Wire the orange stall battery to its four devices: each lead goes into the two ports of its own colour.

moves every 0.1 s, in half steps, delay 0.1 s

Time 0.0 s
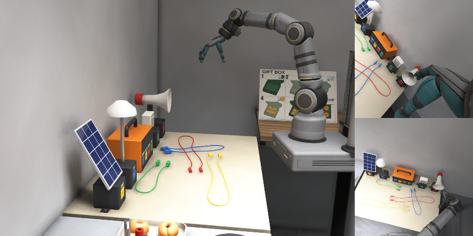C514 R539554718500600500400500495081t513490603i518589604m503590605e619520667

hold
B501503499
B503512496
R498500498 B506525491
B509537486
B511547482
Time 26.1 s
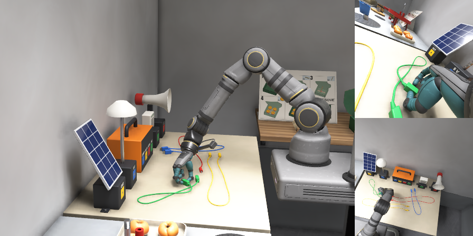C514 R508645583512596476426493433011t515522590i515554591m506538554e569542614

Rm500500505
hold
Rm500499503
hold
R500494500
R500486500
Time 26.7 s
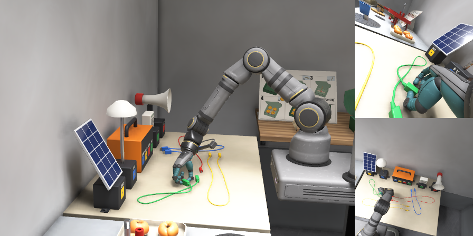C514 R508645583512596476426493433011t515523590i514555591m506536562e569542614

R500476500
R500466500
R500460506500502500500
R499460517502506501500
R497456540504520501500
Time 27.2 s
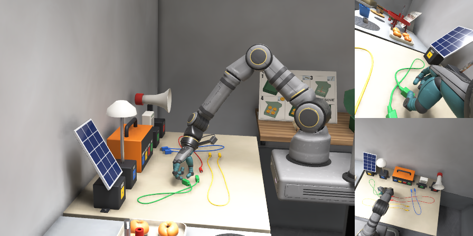C514 R508640583512596476426493433011t515523590i514555591m506536562e572538612

R494446568509536502500
R491442594508556500500
R494446612508570500500
R495460622504580499500
R496472626501586502500
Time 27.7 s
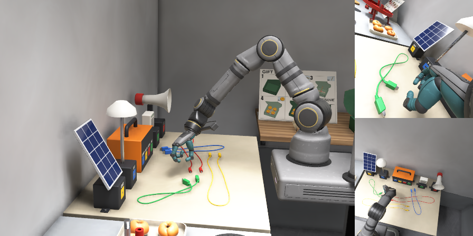C514 R506629598504598479410495458011t515523590i514555591m506536562e581530610

R496484626493588506500
R497494623489586511500
R499502623481584516500
R500508620479582520500
R500514618474580526500
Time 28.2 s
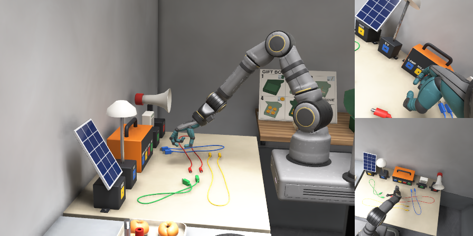C514 R505625624485596476403490521011t515523590i514555591m506536562e588527613

R498518619471576531500
R498524619468574536500
R495528616466570541500
R494534612467566545500
R491538608469560546500
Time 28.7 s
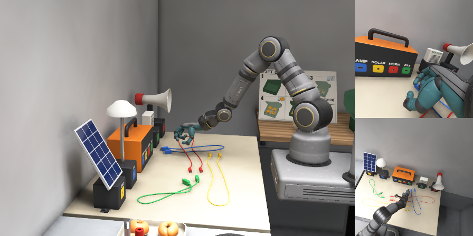C514 R504629649450582474433483572011t515523590i514555591m506536562e584533619

R491540594476550540500
R491536571483534528500
R491524544490520517500
R496512522
hold
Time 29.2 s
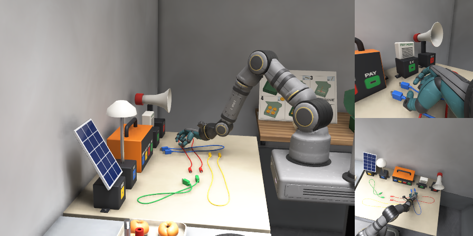C514 R501636668424562482465484592011t515523590i514555591m506536562e578546629

hold
hold
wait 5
R490504494
R482508488e495508504
R474516482e488516503
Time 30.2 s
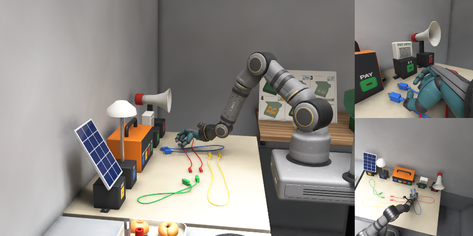C514 R501637669423561483467484593011t515523590i514555591m506536562e577547630

R471522479498498501500e484520502
R474528482
R482528488
R493524496
R498518499
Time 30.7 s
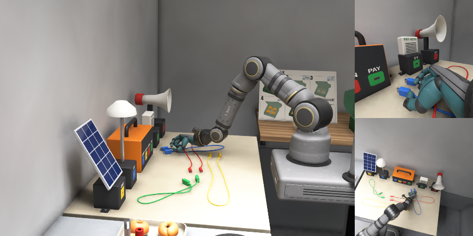C514 R495641665423561482466485593011t515523590i514555591m506536562e574551630

R500510500
hold
hold
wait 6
R498502501t500505500i501495500
R499506502
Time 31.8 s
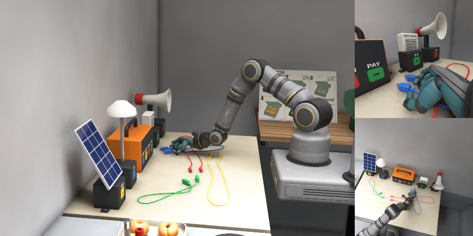C514 R495644665423561482466485593011t515523590i514555591m506536562e573553631

Ri500495500
Ri500495500
Rt500501500i500495500
Rt500501500i501495500
Rt500503500i501495500
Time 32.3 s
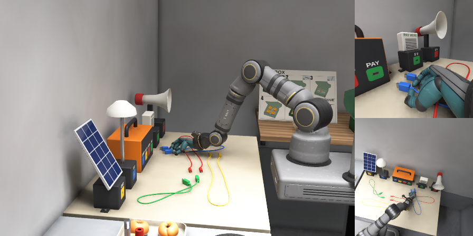C514 R495645666423561482466485593002t515528591i515548592m506536562e573554631

Rt500503498i501496498
Rt502514493i503487492m500500498
R499498498t503522486i505480484m500500497
R499494498t503524484i505479482
R500484500i505480483m500500497
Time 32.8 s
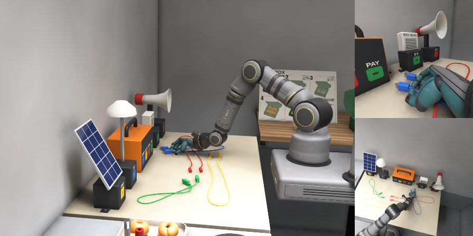C514 R495645666423561482466485593000t515530590i516545592m506536560e573554631

R500474500
R500464500t504523484i505479482m500500497
R500460500
R500460500
R500466500t504523483i506478481m500500497
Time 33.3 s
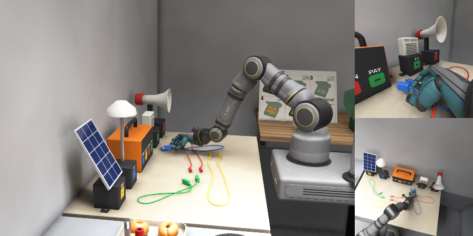C514 R495639665423561482466485593000t514531591i516545592m506536556e574549629

R500474500
hold
hold
Rt504524482i506478480m500501499
hold
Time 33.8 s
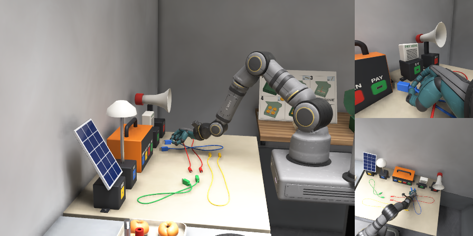C514 R495634665423561482466485593000t514531591i516545592m506536554e576546628

hold
R498488494495498504500
R499476488487496506500
R497464476470494511500e537480515
R499458467454490515500
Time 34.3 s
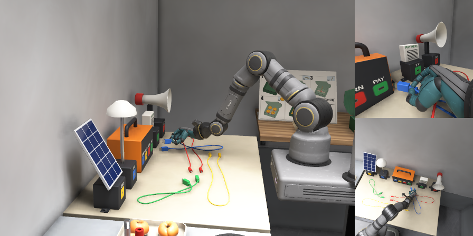C514 R495633664422559479465487593000t514531591i516545593m506537553e577545628

R499460459438488515500
R500466454429486512500
R499474452422486505500
R500480448421488499500
R501486444422490489500
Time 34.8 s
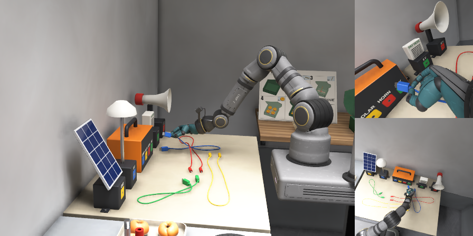C514 R495624655420536451458524587000t514531591i516545593m506537553e588542634

R500490440424490480500
R498496434427494470500
R497502428432498463500
R494508419437504453500
R492516411442510448500
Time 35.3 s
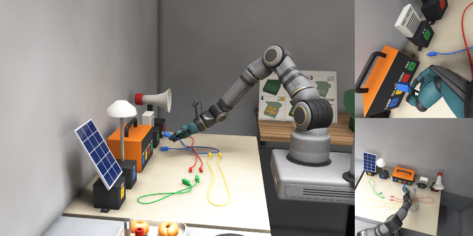C514 R495622641427514433461572558000t514531591i516545593m506537553e591542635

R484528405450520446500
R474540401456528448500
R460552409465530458500
R451558422472528468500
R453554445482520480500
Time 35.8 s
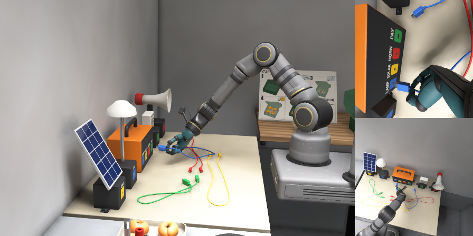C514 R490628621423518438499596528000t514531591i516545593m506537553e580539623

R463542465490514488500
R479524483
hold
hold
hold
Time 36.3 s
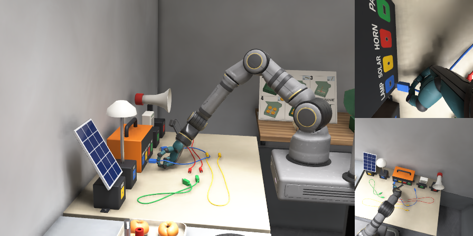C514 R483637613419520445511597520000t514531591i516545593m506537553e572544621

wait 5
R496500501
R492500502
R488498501498500499500
R486498502
R488498501
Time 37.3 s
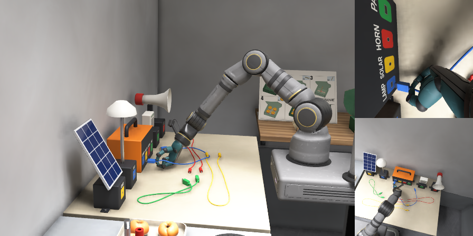C514 R482637613419520445511597519000t514531591i516545593m506537553e571545620

R488500501
R488500501
R488500501
hold
hold
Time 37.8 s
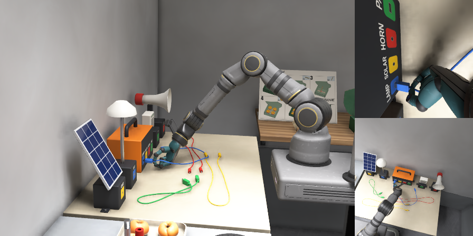C514 R480637613419520444512598519000t514531591i516545593m506537553e569546619

R500500500
hold
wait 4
R498500501
R494500502
R490500501
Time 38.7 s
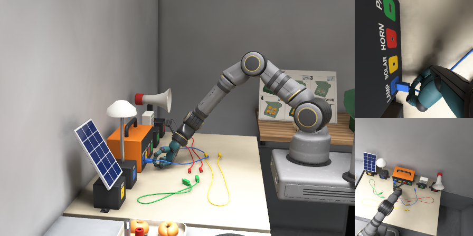C514 R480637613419520444511598519000t514531591i516545593m506537553e569546619

R485500500
R482500501
R480500502
R476500503
R476498503
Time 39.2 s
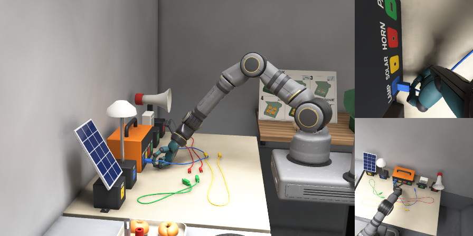C514 R478637613420520444512598519000t513531591i516545593m506537553e568547619

R474498503
R474496503
R470496504
R496502501500500500500
Rt507522485i505478484
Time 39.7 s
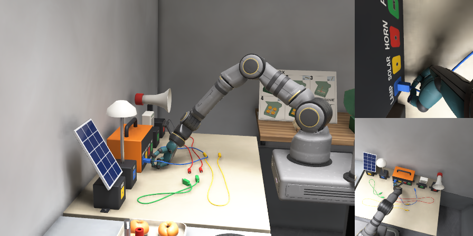C514 R477637613420521444512598518000t512532589i516544590m506537553e567548618

hold
hold
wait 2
R500498500
R506498498
hold
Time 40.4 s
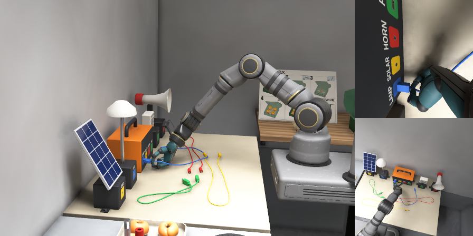C514 R477638613420521444512597519000t512532590i516543591m506537553e567547619

R506498500t506523483i505479481
hold
hold
R502498499
hold
hold
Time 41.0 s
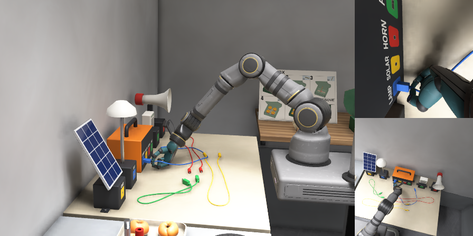C514 R478638613420521444512597519000t512532590i516543592m506537553e568547619

hold
R500498500
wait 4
R502500501t505520486i504482484m500500501
R504500501t504509494i502494493m500499504
Rt502496499i499508499m500498507
Rt502492501i499512500m500499506
Rt502491501i498513501m499500504
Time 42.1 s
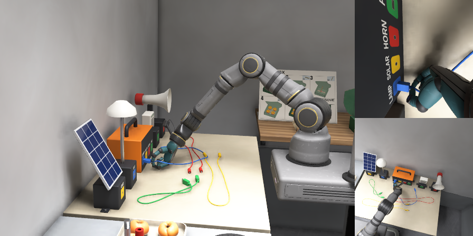C514 R478637613420520444512598519000t514530590i516546590m506536558e568547619

Ri498513501m499500503
Rt500498500i498512501m499501504
Ri498512501m500501504
Ri498512501m500502504
R505510505i498512501
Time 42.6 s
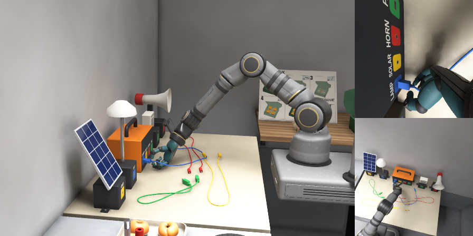C514 R478636613420521444512597519009t514523591i515553591m505536563e568546618

R505508505i498512501m500501502
R505508505
R512504513500502500500i498511501
R522498527504502501500
R538490554516498504500
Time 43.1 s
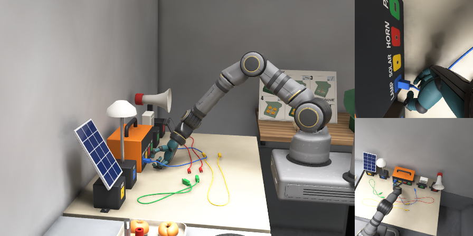C514 R478636613420521444512597520011t514523591i514557592m505537565e568546618

R552478581533492507500m500500499
R556472603551484513500i499503501m500499498
R556468613567478517500i501494500
R549476617578474518500i501491500
R541484615582470519500i501492499
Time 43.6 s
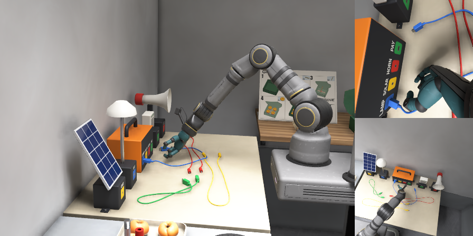C514 R489631632423533446501586551014t514523591i514562592m505537563e577539621

R533494611584468518500
R529496610584468518500
R523494612584472520500
R516494616587476523500
R511504613586480524500
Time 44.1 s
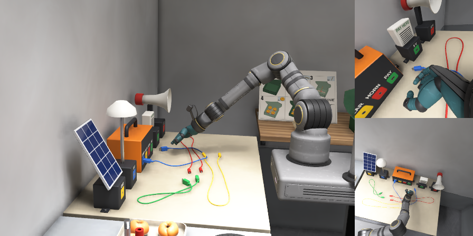C514 R496631656428555457476539589010t514523591i514556592m505536563e598549644

R507518608581484523500
R507528592566490519500
R502532568545494512500
R501524541527498507500
hold
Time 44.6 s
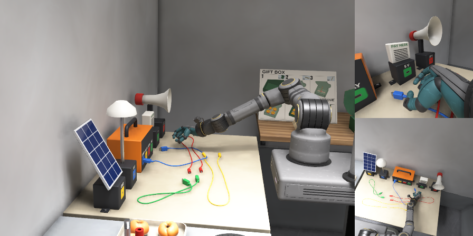C514 R498636678423561479465488593010t514523591i514556592m505536563e613576655

hold
hold
hold
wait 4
R491504496500496500500
R481508491500492500500
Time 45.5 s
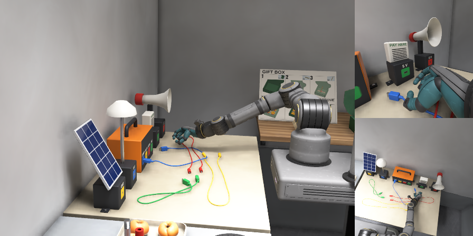C514 R498637679423561481465484592010t514523591i514556592m505536563e614580655

R467516484500486500500
R462520482500484500500
R467526486500488500500
R478528489500492500500
R490524494
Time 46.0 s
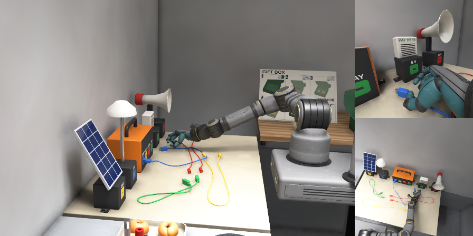C514 R492641676425561474457484589010t514523591i514556592m505536563e609584655

R495518497
R498512499
hold
hold
hold
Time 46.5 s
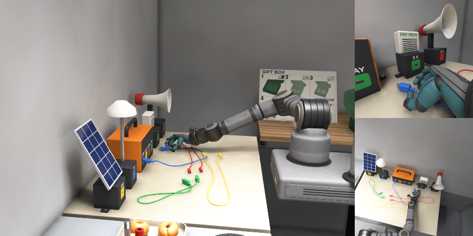C514 R491644675425561473456484588010t514523591i514556592m505536563e608588655

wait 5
R500502500t500503500i500495500
hold
R501504502i500495500
Rt500502500i501495500
R500500500t500502500i501495500
Rt500502500i501495500
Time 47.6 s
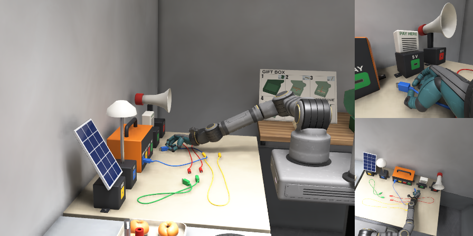C514 R491645676425561474456484588004t515527591i515550592m505536563e608588655

Rt500503500i500495500
R500500500t500504499i500495499
Rt500504500i501495499
Rt500505499i500500499
R500494500t501508495i502491494m500500498
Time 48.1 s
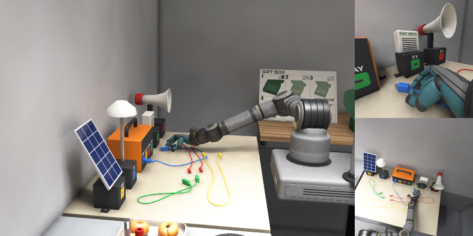C514 R491645676425561474456484588000t514530591i516545593m505536563e608588655

R500486500t503517489i504483487m500500497
R500472500t504522483i506478481
R500464500t503520487i505481485m500500497
R499458498t503516490i504484488m500500497
R499460498t502512493i503487492
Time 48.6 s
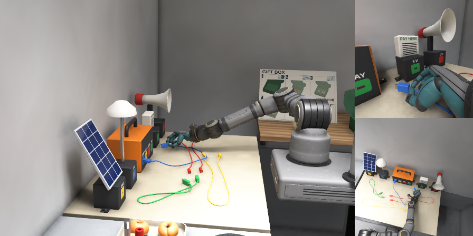C514 R491640676425561474456484588000t514530591i516545592m505537559e608584655

R498466501m500500497
R498476501
R498486501
Rm500500498
hold
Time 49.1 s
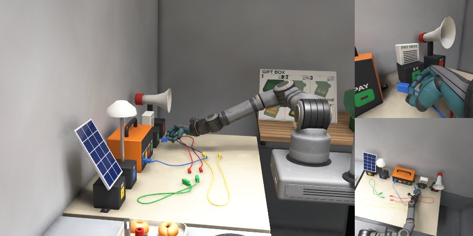C514 R491634676425561474456484588000t515530591i516544593m505537556e608578655

hold
R499488488496498501500m500501498
R499476473490498503500
R499462446476498505500
R499454421462500504500
R497456401447502502500
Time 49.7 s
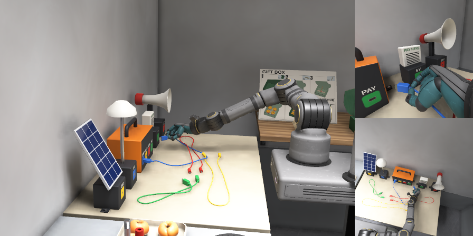C514 R491631672425558470455489589000t515530591i516544593m505538553e609575655

R498464390438506501500
R498474382432508496500
R499482378431508492500
R499490376432508488500
R498496374434510485500e473466485
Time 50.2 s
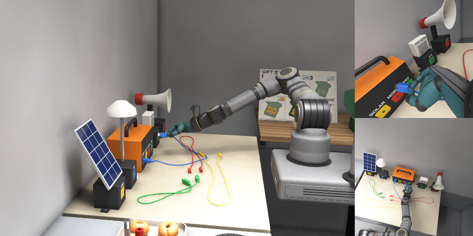C514 R491623648423540451460529587000t515530591i516544593m505538553e608564652

R496500374437512482500
R496504373438512480500
R494510375442514477500
R492514376443514474500
R488520377444516472500e436498480
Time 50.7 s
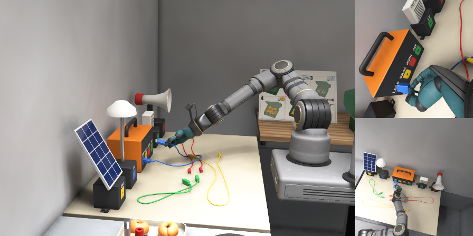C514 R490622620422524442473571565000t515530591i516544593m505538553e601558649

R484524376446518471500e431516482
R478530377450520470500e427530483
R473536381456522469500e419540477
R464542392463520471500
R459548406470518475500
